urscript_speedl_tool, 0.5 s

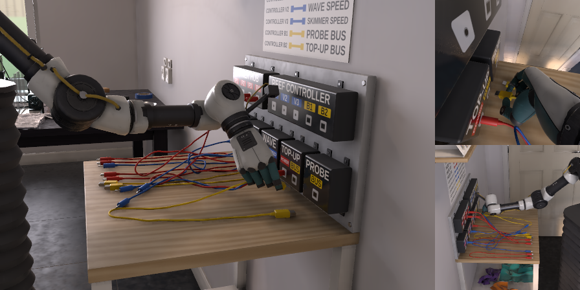R 132 327 883, 46 88 11, 11 7 -99, 5, tips 17 33 107, 18 59 109, 7 46 62, -10 44 55, -22 42 50. Base. Camera 373, 0 26 97, 100 -1 0

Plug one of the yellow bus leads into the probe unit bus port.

speedl(in_tool([0.023, -0.010, -0.001, -0.11, 0.02, -0.09]), a=5)
rq_move(255)
set_thumb([0.000, 0.000, 0.000])
set_index([0.000, 0.000, 0.000])
set_middle([0.000, 0.000, 0.000])
set_ring([0.000, 0.000, 0.000])
set_little([0.000, 0.000, 0.000])
set_base([0.000, 0.000, 0.000])
